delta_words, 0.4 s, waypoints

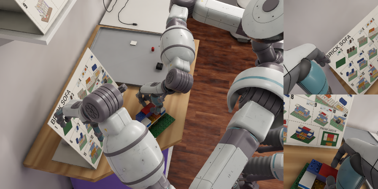R 35 1113 905, -6 99 -10, -72 2 70, 14, tips 25 34 133, 26 81 135, 9 56 79. L -190 881 630, 0 100 0, 87 0 -49, 119, tips 21 14 152, 30 -130 154, 6 -130 154. Base. Camera 1183, 0 75 66, 100 -1 0

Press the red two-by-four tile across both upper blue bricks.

R left 3 up 22 away 26 tipaway 1 ccw 2 open 10t500492501i499509500m500499506 L right 1 B500500500
